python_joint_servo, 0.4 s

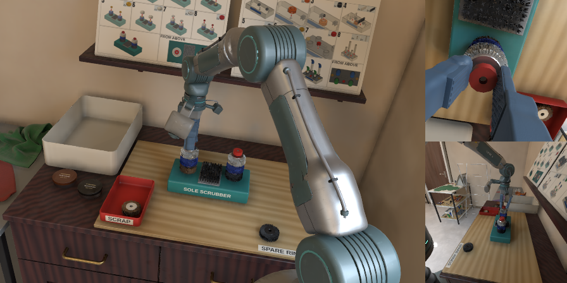R joints -25 48 75 2 59 -58, 626 280 173, -5 1 -100, -99 15 5, 27. Torso joints 330. Camera -409 270 855, 84 -5 -54, 1 -99 11
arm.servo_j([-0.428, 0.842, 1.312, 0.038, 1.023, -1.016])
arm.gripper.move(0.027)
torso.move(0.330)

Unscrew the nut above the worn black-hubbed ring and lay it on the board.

arm.servo_j([-0.428, 0.844, 1.307, -0.020, 1.034, -1.886])
arm.gripper.move(0.000)
